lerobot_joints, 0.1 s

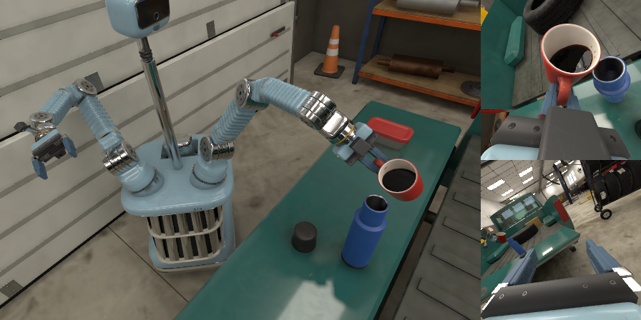R joints -16 -55 -20 139 36 29 127, 320 -262 236, 87 49 -7, 45 -84 -32, 94. L joints 25 12 11 59 -59 60 -8, 528 630 284, 41 71 -57, 30 -70 -65, 18. Torso joints 253. Camera 1011 262 815, -73 3 -68, 9 99 -6
{"right_j1.pos": -16.4, "right_j2.pos": -55.1, "right_j3.pos": -19.9, "right_j4.pos": 138.9, "right_j5.pos": 35.7, "right_j6.pos": 29.4, "right_j7.pos": 126.9, "right_grip.pos": 100, "left_j1.pos": 25.2, "left_j2.pos": 11.8, "left_j3.pos": 11.1, "left_j4.pos": 59.0, "left_j5.pos": -58.6, "left_j6.pos": 60.5, "left_j7.pos": -7.7, "left_grip.pos": 19, "t1.pos": 252.9}

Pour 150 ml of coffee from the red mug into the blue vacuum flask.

{"right_j1.pos": -16.4, "right_j2.pos": -55.2, "right_j3.pos": -19.9, "right_j4.pos": 138.9, "right_j5.pos": 35.7, "right_j6.pos": 29.4, "right_j7.pos": 126.9, "right_grip.pos": 100, "left_j1.pos": 22.7, "left_j2.pos": 9.5, "left_j3.pos": 9.1, "left_j4.pos": 67.5, "left_j5.pos": -71.0, "left_j6.pos": 56.3, "left_j7.pos": -1.9, "left_grip.pos": 0, "t1.pos": 253.1}
